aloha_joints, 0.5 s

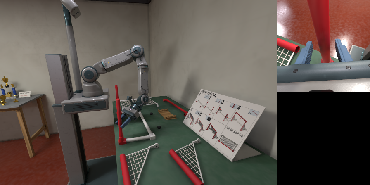R joints 3 65 -29 118 -30 45 -26, 236 -294 131, -77 -43 -48, -49 87 0, 48. Torso joints 609. Base. Camera 223 -984 492, 19 95 -24, 98 -20 -4
[0.061, 1.129, -0.510, 2.067, -0.529, 0.784, -0.449, 0.44, 0.609, 0.000, 0.000, 0.000]

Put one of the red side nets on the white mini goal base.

[0.024, 1.059, -0.487, 2.039, -0.499, 0.893, -0.475, 0.44, 0.609, 0.000, 0.000, 0.000]
